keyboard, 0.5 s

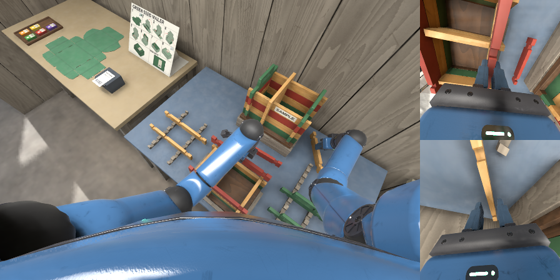R 555 854 413, 2 95 31, -100 0 8, 33. L 130 746 312, -1 100 0, 63 0 78, 14. Base. Head 0 62. Camera 927, 0 88 47, 100 0 0

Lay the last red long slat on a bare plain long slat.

L> d2 f8 s1 x13
